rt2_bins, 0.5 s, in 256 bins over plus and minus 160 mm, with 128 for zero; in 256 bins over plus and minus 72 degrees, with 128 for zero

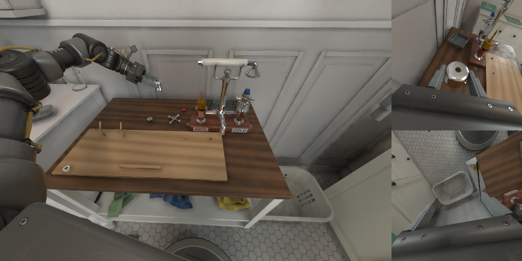R 473 -360 271, 0 0 -100, 0 100 0, 110. L 676 370 165, 29 -80 -53, -94 -34 0, 50. Base. Head 16 44. Camera 129 23 456, 69 20 -70, 28 -96 0

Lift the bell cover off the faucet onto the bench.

0 128 128 128 128 128 128 0 132 152 47 128 128 125 175 128 128 128 128 128
